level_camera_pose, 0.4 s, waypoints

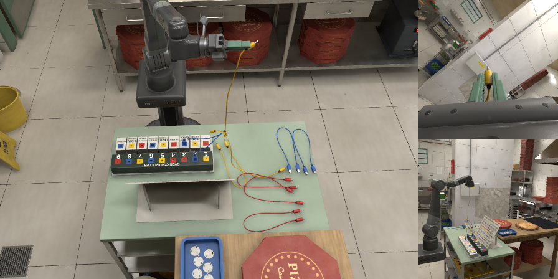R 114 824 963, 98 -12 -12, -17 -85 -51, 14. Base. Camera 1536, -1 81 58, 100 1 0
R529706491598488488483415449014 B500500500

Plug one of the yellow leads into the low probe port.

R537705486599490487486411456000
